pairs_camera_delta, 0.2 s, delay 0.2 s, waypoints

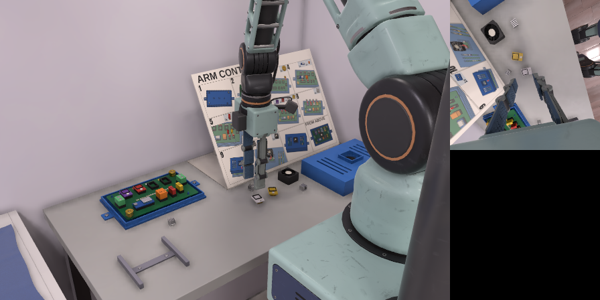R 68 59 1049, 1 89 46, 42 42 -80, 43. Base. Camera 598, -1 -89 -45

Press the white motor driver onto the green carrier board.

position x=+13 y=+22 z=+10 rotation rx=-0.1 ry=+0.5 rz=-0.1 | base forward=+0 left=+0 turn_left=+0.0
